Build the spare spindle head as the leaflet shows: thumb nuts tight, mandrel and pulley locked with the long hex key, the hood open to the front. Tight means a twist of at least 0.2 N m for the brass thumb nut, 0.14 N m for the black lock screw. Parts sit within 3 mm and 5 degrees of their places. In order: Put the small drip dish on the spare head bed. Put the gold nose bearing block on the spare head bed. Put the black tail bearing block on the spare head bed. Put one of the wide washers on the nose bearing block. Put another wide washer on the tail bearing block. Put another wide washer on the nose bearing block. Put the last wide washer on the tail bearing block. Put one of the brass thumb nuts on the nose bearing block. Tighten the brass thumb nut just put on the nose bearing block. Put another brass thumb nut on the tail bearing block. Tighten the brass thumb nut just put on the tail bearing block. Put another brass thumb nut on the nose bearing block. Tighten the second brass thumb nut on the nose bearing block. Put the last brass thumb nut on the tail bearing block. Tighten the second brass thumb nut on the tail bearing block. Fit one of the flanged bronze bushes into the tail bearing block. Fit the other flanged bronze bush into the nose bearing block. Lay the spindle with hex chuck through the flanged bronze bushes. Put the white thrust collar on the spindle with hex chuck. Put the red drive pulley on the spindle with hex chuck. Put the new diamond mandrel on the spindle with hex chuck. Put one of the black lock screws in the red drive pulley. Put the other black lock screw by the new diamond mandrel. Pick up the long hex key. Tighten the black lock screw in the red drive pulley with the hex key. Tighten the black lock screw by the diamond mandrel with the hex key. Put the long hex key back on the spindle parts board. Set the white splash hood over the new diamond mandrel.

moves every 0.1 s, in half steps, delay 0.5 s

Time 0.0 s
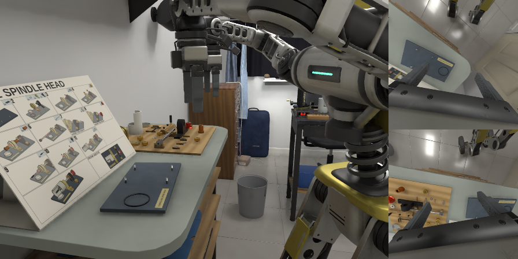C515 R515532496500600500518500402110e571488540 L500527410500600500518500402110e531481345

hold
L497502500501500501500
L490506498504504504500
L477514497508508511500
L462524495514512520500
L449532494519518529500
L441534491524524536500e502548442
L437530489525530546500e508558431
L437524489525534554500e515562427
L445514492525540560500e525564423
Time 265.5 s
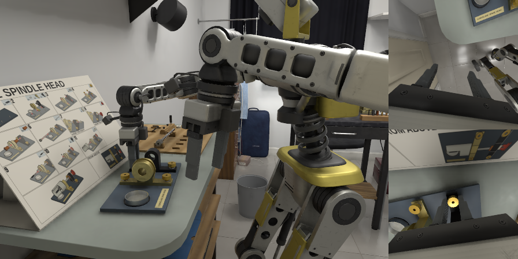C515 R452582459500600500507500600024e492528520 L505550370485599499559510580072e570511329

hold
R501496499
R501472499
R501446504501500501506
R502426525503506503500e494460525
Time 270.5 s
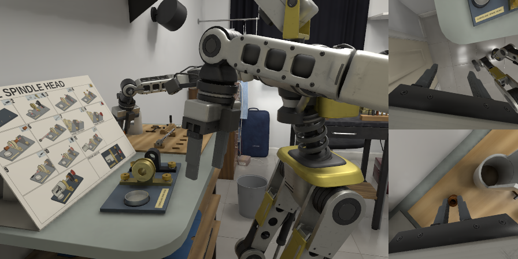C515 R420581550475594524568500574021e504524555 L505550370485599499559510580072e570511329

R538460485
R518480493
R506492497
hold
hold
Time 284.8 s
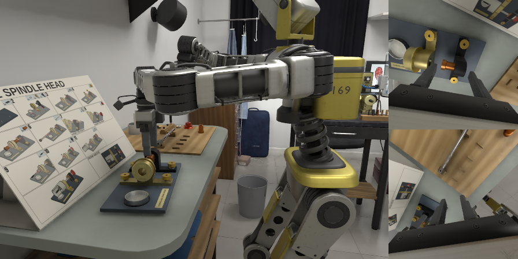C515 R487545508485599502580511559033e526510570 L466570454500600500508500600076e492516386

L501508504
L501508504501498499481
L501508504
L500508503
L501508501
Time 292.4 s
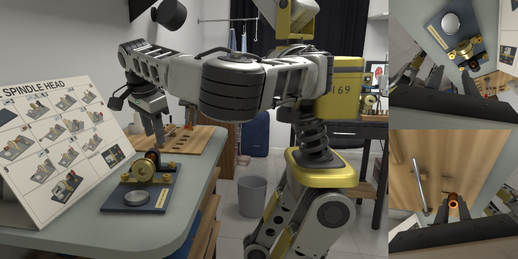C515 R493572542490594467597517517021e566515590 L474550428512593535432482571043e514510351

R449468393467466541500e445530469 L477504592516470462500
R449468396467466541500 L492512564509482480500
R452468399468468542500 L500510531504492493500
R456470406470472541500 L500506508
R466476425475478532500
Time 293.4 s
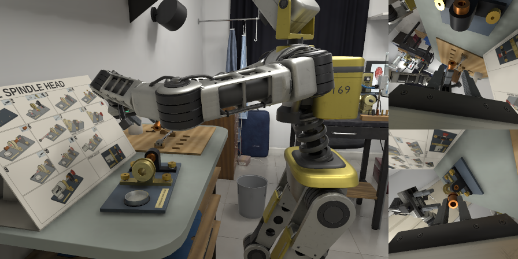C515 R467556487485548413539583539021e537532575 L462550472533562571406522525043e494521382

hold
hold
L505510511
L512522524499500499500
L515528530
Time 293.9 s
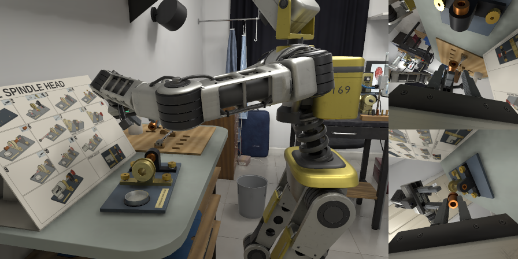C515 R465554482486542410531588536021e533536570 L462550472533562571406522525043e494521382

L512526530
L512520524
L508514517
L504508510
hold
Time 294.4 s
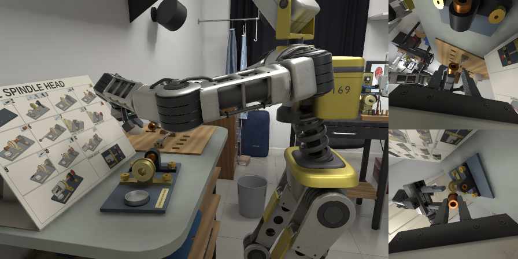C515 R465554482486542410531588536021e533536570 L464553475534562571406523525043e494522383

L500500500
L499498499500500500460
L500498500500500500460
L500500500500500500469
hold
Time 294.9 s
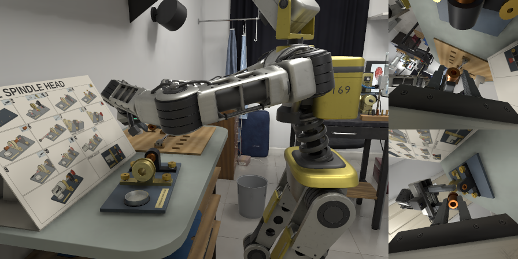C515 R465554482486542410531588536021e533536570 L466557480534562570406523525043e493524386

R500500500
hold
hold
hold
R500500500500500500512
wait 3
R503494514 L500498500
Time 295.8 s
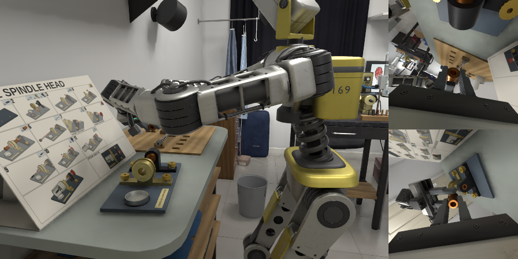C515 R465554482486542410531588536021e533536570 L466557480534562570406523525027e493524386

R505482537
R515476553511494509500 L500484494
R525480554529482522500 L500460486499498501500
R530486546543474530500 L499462456493496507500
R531492532550470535500 L497494414486496511500
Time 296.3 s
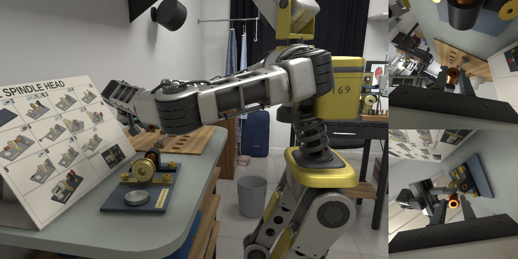C515 R465554482486542410531588536033e533536570 L466557480534563570406523525027e493524386

R531496523553468538500 L495522383480496514500
R528498520553466538500 L495530371479494515500
R529498522553462532500 L498530374477494517500
R531496523555460528500 L496530375477494517500
R529494524553456523500 L495530374477494517500
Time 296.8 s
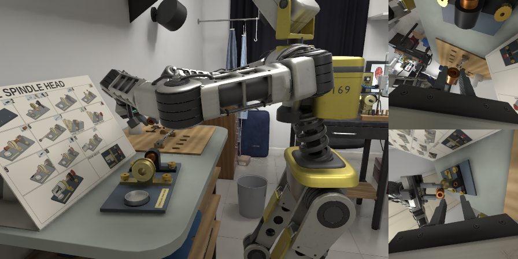C515 R470549494489556418514583554033e537529576 L465552476531565569405521523027e494520382

R529492524552454519500 L495528374477494517500
R529492524554454515500 L496536387479494515500
R529492524554452512500 L497554408481496512500
R527490522549456511500 L499564445487496507500e523502481
R521492519542464509500 L500562486494498503500
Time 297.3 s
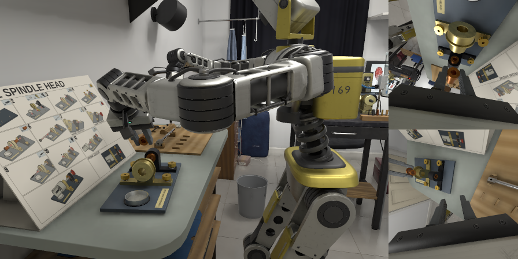C515 R479548500488588454465539585033e534518576 L464559440515582555401509513027e505516361

R514494514530474505500 L500542508
L501520507
R501500501 L500504503
hold
hold
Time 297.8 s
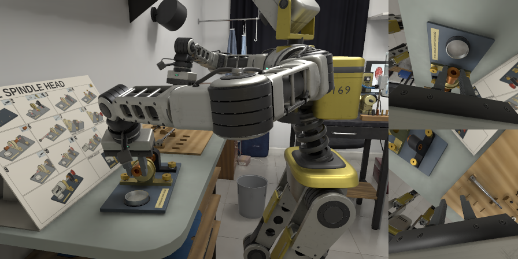C515 R486546506486599494429494570033e528509572 L464572417504591542400501508027e517516349

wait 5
L503498506
L503500511503500500500
L500500511
L500500508
L501498507
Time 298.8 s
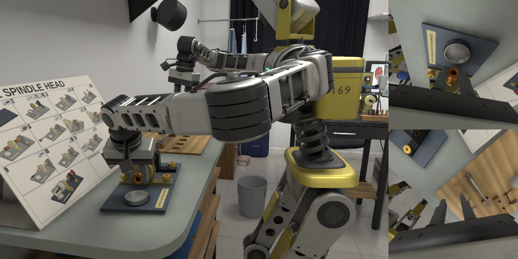C515 R487545508485599502423488563033e526507570 L463577418504591542400500508027e516517349

L503498509
L503500511
L503500517
L503500520
L503500520
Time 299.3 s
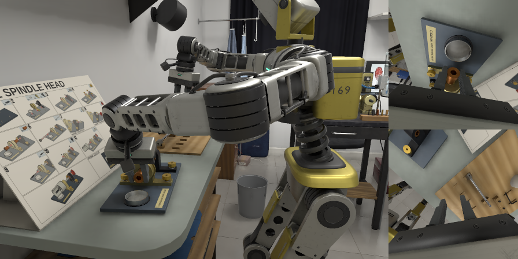C515 R487545508485599502423488563033e526507570 L464577420504590543400500508027e516517350

hold
hold
L503500511503502500500
L503500506
hold
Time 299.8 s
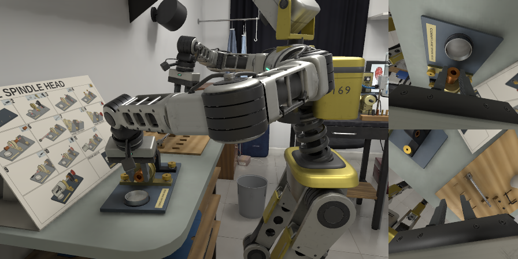C515 R487545508485599502423488563033e526507570 L464577421503591542400500508027e515517350

hold
hold
L500500500500500500500
hold
hold
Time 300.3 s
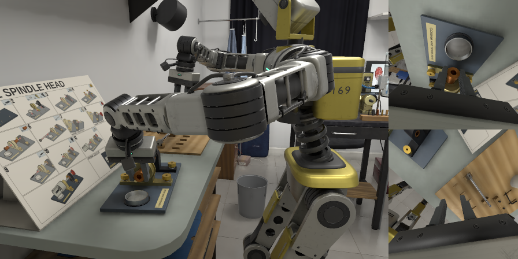C515 R487545508485599502423488563033e526507570 L464577421503591542400500508027e515517350

hold
L500500500500500500510
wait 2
L500500500
L500490497500502500500
L500466489501506501500
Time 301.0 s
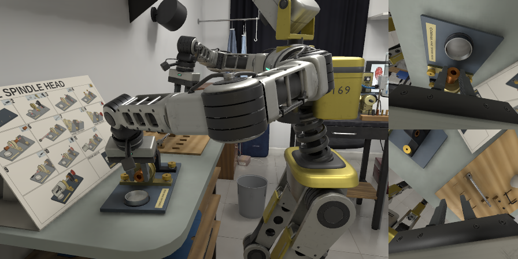C515 R487545508485599502423488563033e526507570 L464577421503591542400500508027e515517350

L500452486497516506540
L501462496490540515540
L501480510486562522540
L501490516483570525529
L503494517481570524500
L503494517481570521500
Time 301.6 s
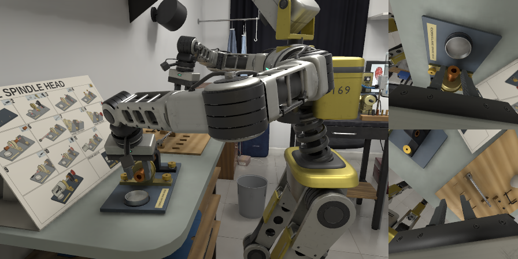C515 R487545508485599502423488563033e526507570 L464573420504590542400500510037e516517350

L501494518483570520500
L501496518483572517500
L501494518483572514500e471482534
L500494517483572511500
L501494516483568508500
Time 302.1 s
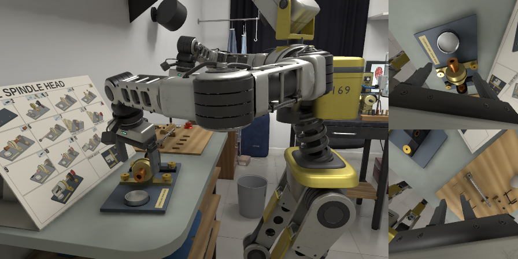C515 R487545508485599502423488563033e526507570 L464567422505596528420487559096e511514354

L500496514484560507500
L498496510489544505500
L500498506494522503500
hold
hold
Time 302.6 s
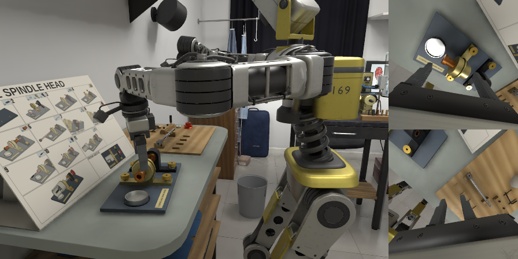C515 R487545508485599502423488563033e526507570 L464566427503600509476492597096e504511362

hold
hold
hold
hold
L500524500501500501497
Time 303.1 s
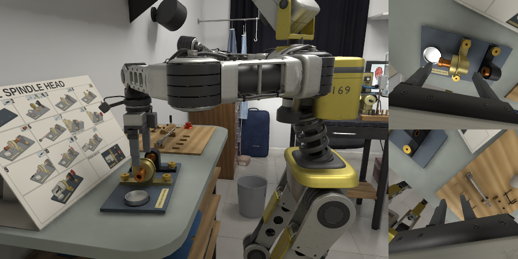C515 R487545508485599502423488563033e526507570 L464565429500600500508500600096e500509367

L500548497
L500556497500500500500
L500546500500500500483
L500528503
L500516503500500500485
L500512506
L501512501499498499486
L501512504
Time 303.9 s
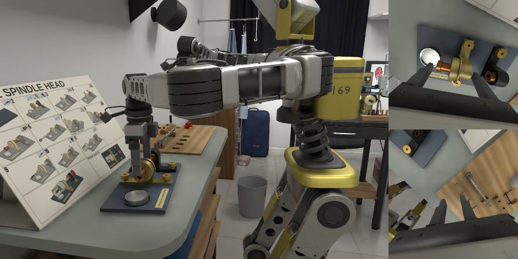C515 R487545508485599502423488563033e526507570 L465572429500600500508500600093e501513366

L500512500501498499486
L500512503
L501512501
hold
L501512501
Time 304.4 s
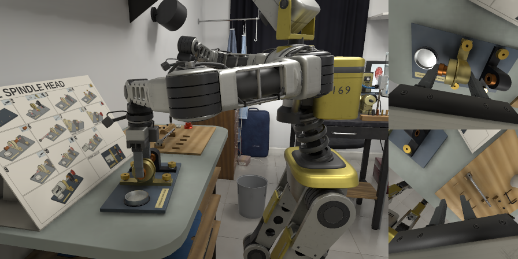C515 R487545508485599502423488563033e526507570 L465575431499600500509500600063e500514368

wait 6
L499502501500500500500
hold
hold
hold
L500500500
hold
hold
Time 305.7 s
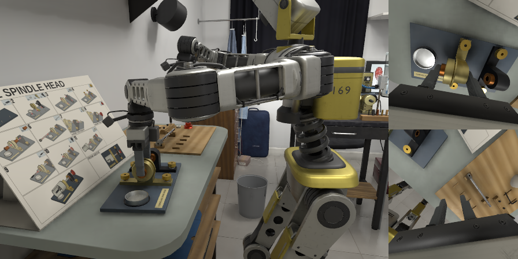C515 R487545508485599502423488563033e526507570 L465575431499600500509500600058e500514369

hold
hold
L500500500500500500513
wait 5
R491512517501492499495
R480526536501484496500 L500498500
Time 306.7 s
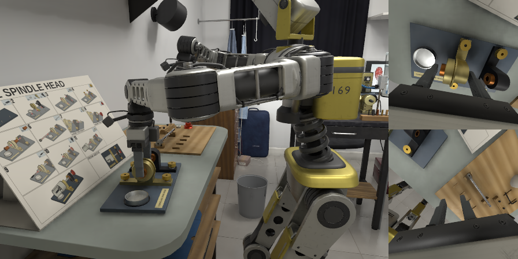C515 R487545508485599502423488563033e526507570 L465575431499600500509500600071e500514368

R467542557503476492500 L500480503
R458552569503470489500 L503458497500498500500
R455558577503466489500 L516444471501494501500
R455560580503466489500 L529442441501488504500
R456558579503466489500 L542448420501486507500
R458554574502468490500 L545458412503484509500
R471550550502478493500 L547464407503484509500
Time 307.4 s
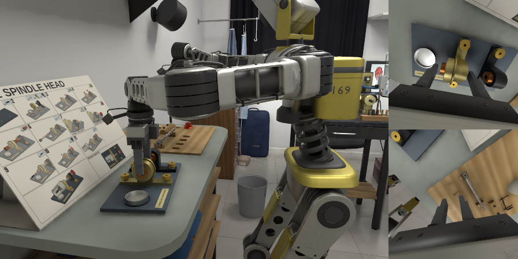C515 R483550515489599502417489554028e529510573 L465573432499600500509500600071e500513368

R485544525503488497500 L548464409503484509500
R496526507 L547466413503486509500
R499508501 L542470420501486507500
L531476440500490506500
L519484459500494503500
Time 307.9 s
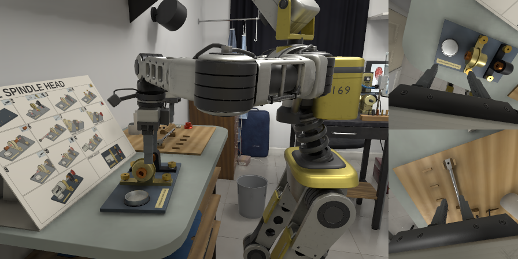C515 R471566535499600502404499527028e532515575 L473560416494600501498498600071e512508353

L509492480
L503498494500498500500
hold
hold
R500518506
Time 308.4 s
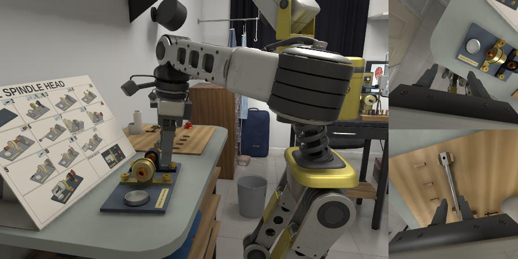C515 R470572539500600503402500522028e531518574 L484551394485599502486496599071e536508337

R501538513
R503550511
R500548506
R500538500
R500526500
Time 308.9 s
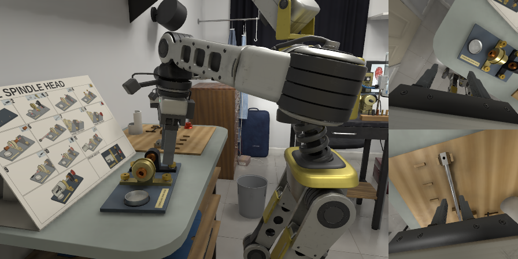C515 R469572539500600503402500522028e531518574 L485550392485599502484495599071e539508336

hold
hold
hold
R500500500500500500472
hold
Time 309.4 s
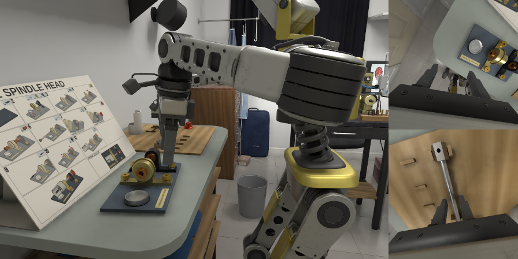C515 R470583541501600503402500522028e532522574 L485550392485599502484495599071e539508336

hold
hold
hold
hold
hold
hold
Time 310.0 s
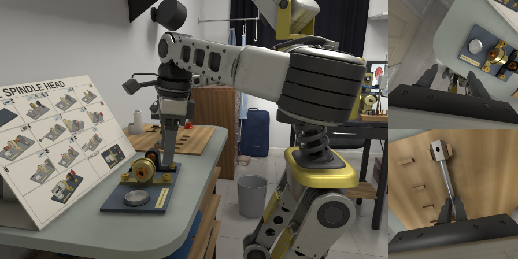C515 R470584541500600503402500522011e532522574 L485550392485599502484495599071e539508336

R499474490499500499500 L485496525506484492470
R498450475497500497500 L468492553516464482500
R491444439494500497500 L452488580523450475500e413484545
R492454405492502494500 L443486594526440469500
R488458387492502494500e448488450 L439482601526436466500
R486462385490502493500e447486443 L439484604525436462500
R489462385490502493500e447486437 L439482604522436459500
R490462387490500493500 L439482604519436456500
R489460385490500496500 L439480604518438455500
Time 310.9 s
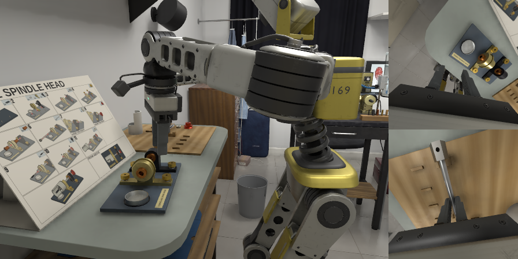C515 R469578537502600502403501522011e529520572 L481549400493599508467490594041e527506342

R488462387490502493500 L443484597516444456500
R489464391490502493500 L462498576510460468500
R492466399492502494500 L481512552505476482500
R496472424494500497500 L494514525502488493500
R497482450496500499500 L500506508501496499500
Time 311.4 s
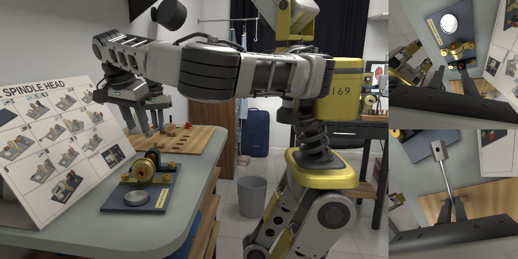C515 R466566504509599493403510523011e515517556 L463544430518592534415497552041e504505362

R496492476
R499496493497500500500
hold
hold
hold
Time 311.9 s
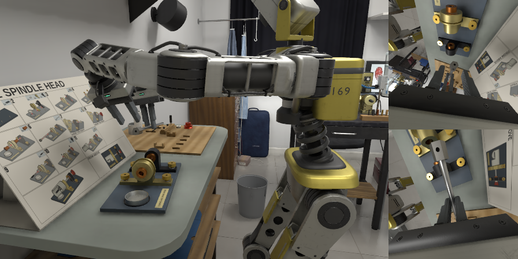C515 R464557477514598486404517523011e506514536 L454544448528583548404518523041e495507377

L504516504
L508530511500500497500
L512538519
L512534521
R500498500 L510528519
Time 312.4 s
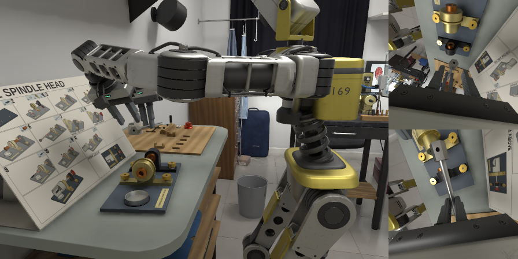C515 R463557474514598484404518523011e505513534 L454544448527583549404518523041e496507376

L507520513
L503512506
L501504501
hold
L500500500500500500460
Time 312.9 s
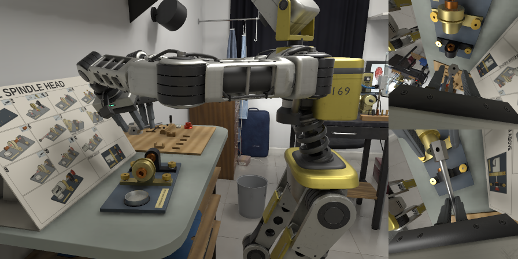C515 R463557474514598484404518523011e505513534 L456550451528583549405519523041e495510377

hold
hold
hold
hold
hold
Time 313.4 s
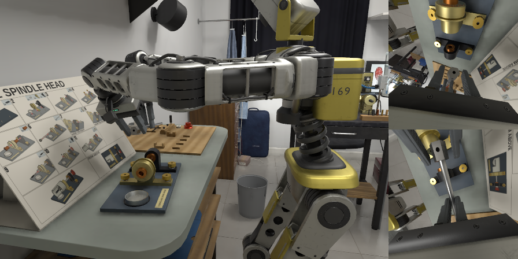C515 R463557474514598484404518523011e505513534 L457554453528583549405519523041e495511377

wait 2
R500500500500500500512
hold
R500500500 L500498500
hold
R497484503
R494456508
R508444528503494506500
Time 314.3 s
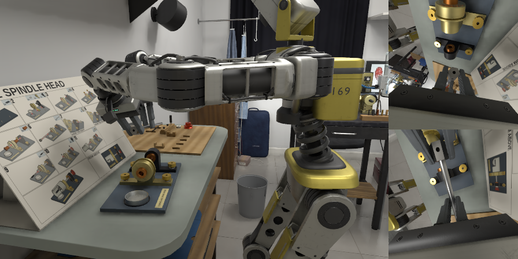C515 R463557474514598484404518523012e505513534 L457554453528583549405519523025e495511377

R536454560508484514500
R558472583512476521500 L501484496
R569486592514472526500 L502458490501498501500
R575496592514472526500 L501458460503496503500
R575498589515472524500 L503488419507496504500
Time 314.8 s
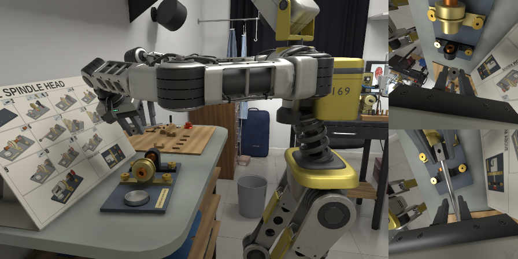C515 R462552475514598484404518523023e505511534 L457554453528583548405519523025e495511377

R563500573514476520500 L503514391510494504500
R544500552511482514500 L503524383508494506500
R526500533507490507500 L503526383508494506500
L503526383508494506500
R503500503 L503524383508494506500
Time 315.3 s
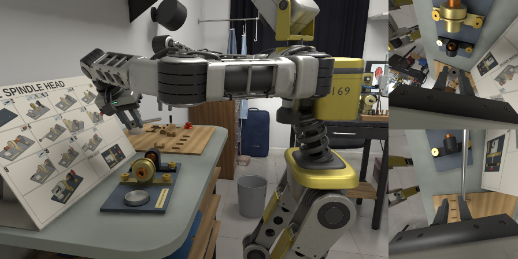C515 R475545493499600494400499506023e515508557 L457549451527583549404518522025e496509374

L502524384507494504500
R500502500500500500500 L503526385507492504500
R500502500 L503524385507492507500
L503524383507494507500
L503524383508494506500e531496481
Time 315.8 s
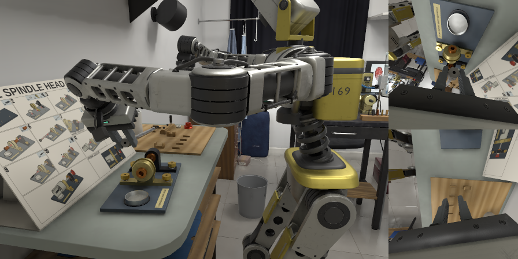C515 R487545508485599502402485490023e526508570 L458553422520581556402512518025e511513354

L503534397508494506500e524502488
L503550419506494506500
L504562455503496503500
L502558490
L501542510
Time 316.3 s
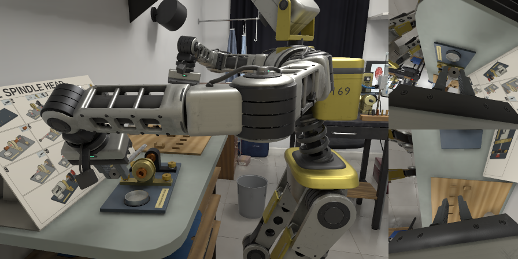C515 R487545508485599502402485490023e526508570 L459560387511578562401504512025e524515343

L500520508
hold
hold
L501496501
hold
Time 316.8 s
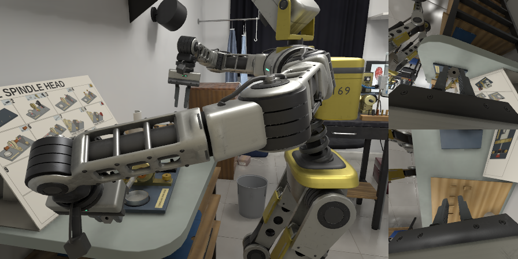C515 R487545508485599502402486490023e526508570 L460574370506575566400500508025e527518342

hold
hold
L500498500503500500500
hold
hold
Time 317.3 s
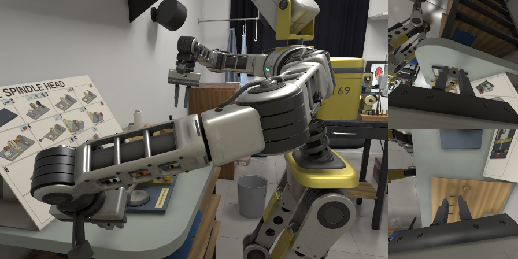C515 R487545508485599502402486490023e526507570 L460576371506575565400500508025e527519342

hold
L500492497500500500500
L500488497499500499500
L500496506
L501510513
L503510511
hold
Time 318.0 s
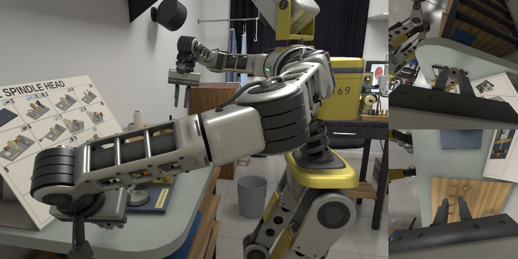C515 R487545508485599502402486490023e526507570 L460576371506575566400500508025e527519342

L500498500
hold
hold
hold
hold
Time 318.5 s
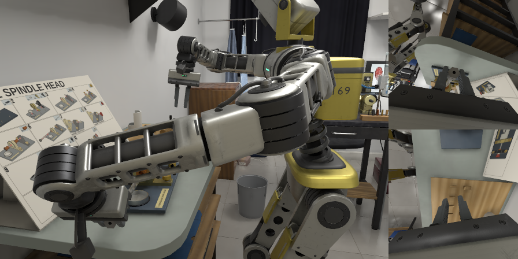C515 R487545508485599502402486490023e526507570 L460577373506576565400501508025e527519342

hold
hold
L500498506
L500498511
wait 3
L500498503
L500498506
L500498506
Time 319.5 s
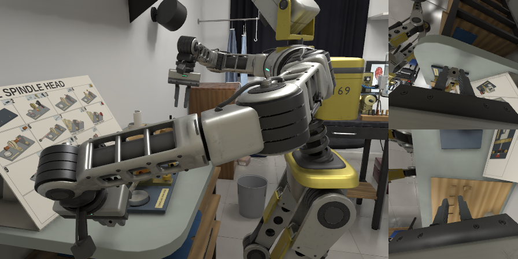C515 R487545508485599502402486490023e526507570 L460577374506576565400501508025e527519342

L500498506
L501498507
L501498507
L501498510
L501498516
L500498500
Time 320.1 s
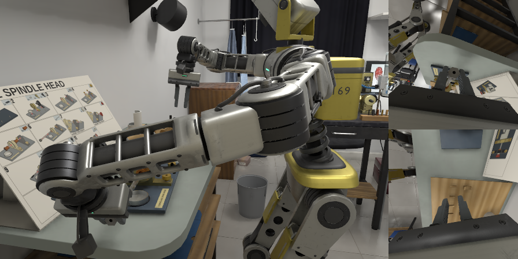C515 R487545508485599502402486490023e526507570 L460577375506576565400501508025e527519342

hold
hold
hold
hold
hold
